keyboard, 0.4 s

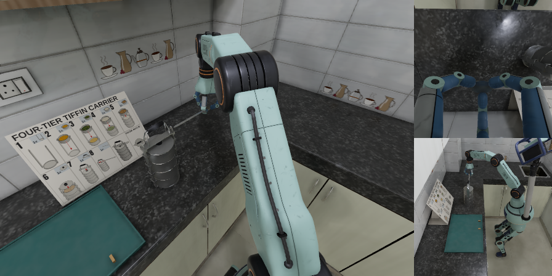R -1 431 665, -1 100 -2, -95 -1 -31, 27, tips 0 -23 133, 17 10 132, -19 10 133. Base. Camera 656, 0 66 75, 100 0 0

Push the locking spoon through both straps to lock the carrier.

> a9 s10 x14
